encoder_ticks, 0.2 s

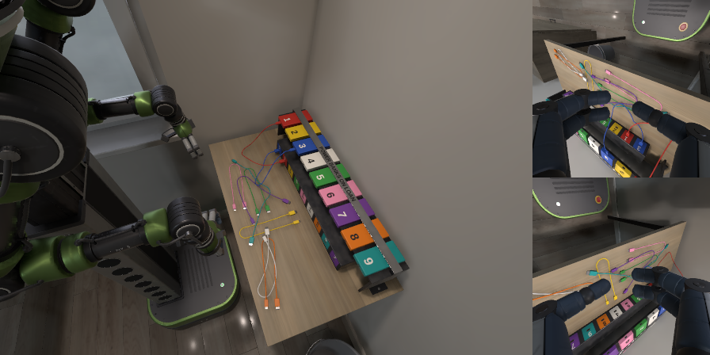R joints -2 -46 135 -8 -79 -79, 229 -153 173, 24 53 -82, -1 84 54, 25, tips 0 -21 130, 12 21 131, -12 21 131. L joints -4 -46 135 -9 -79 -77, 228 162 169, 24 -53 -81, 0 84 -55, 25, tips 0 22 130, 12 -20 130, -12 -21 131. Torso joints 779. Base. Camera 256 -504 910, 20 54 -82, 94 -33 1
2025,1520,3589,1956,1155,1149,25,0,-21,130,12,21,131,-12,21,131,2003,1519,3586,1947,1155,1174,25,0,22,130,12,-20,130,-12,-21,131,779,0,0,2048

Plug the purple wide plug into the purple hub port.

2032,1520,3589,1958,1157,1141,25,0,-21,130,12,21,131,-12,21,131,1996,1519,3587,1944,1153,1181,25,0,22,130,12,-21,130,-12,-21,130,779,0,0,2048
